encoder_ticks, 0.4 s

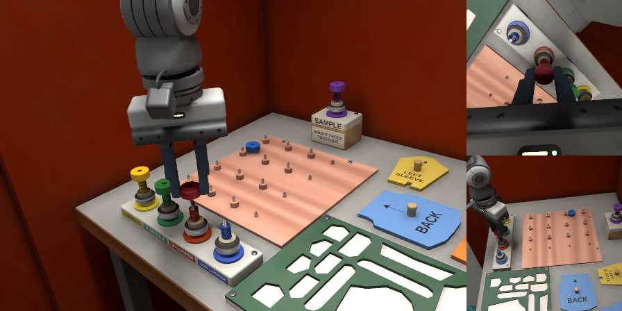R joints 8 25 130 1 25 -26, 448 -54 93, 0 0 -100, -30 95 0, 26. Torso joints 526. Base. Camera 7 -243 368, 86 25 -45, 23 -97 -9
2140,2331,3532,2054,2329,1750,26,526,0,0,2048

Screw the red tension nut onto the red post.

2140,2340,3532,2054,2320,1750,16,526,0,0,2048
